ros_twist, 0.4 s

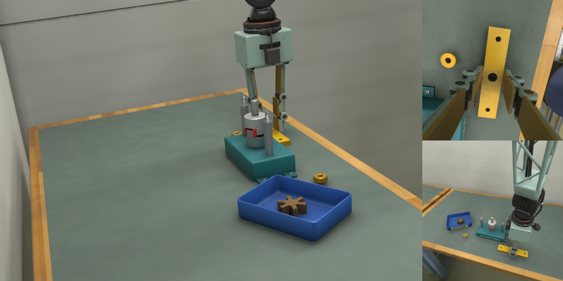R 689 -219 27, 0 0 -100, -100 0 0, 35. Camera 1197 1045 510, -25 -90 -35, -95 30 -10

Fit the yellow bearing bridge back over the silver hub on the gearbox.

twist: {linear: {x: 0.000, y: 0.002, z: 0.075}, angular: {x: 0.00, y: 0.00, z: 0.00}}
gripper: {position: 0.026}
